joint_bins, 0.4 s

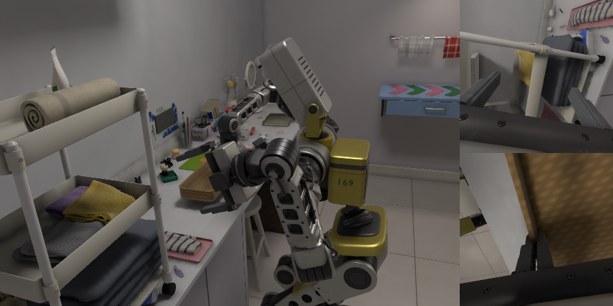R joints 118 33 -114 113 109 -74 -17, 387 -109 824, 0 0 -100, 100 -1 0, 5. L joints 124 113 -46 92 111 -105 -107, 192 562 1131, 90 -15 -41, -40 7 -91, 110. Torso joints 236. Base. Camera -159 1219 1492, 35 -86 -37, -93 -36 -6

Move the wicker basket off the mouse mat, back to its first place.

118 96 136 111 129 131 145 1 128 128 128 128 128 128 128 254 128 128 128 128
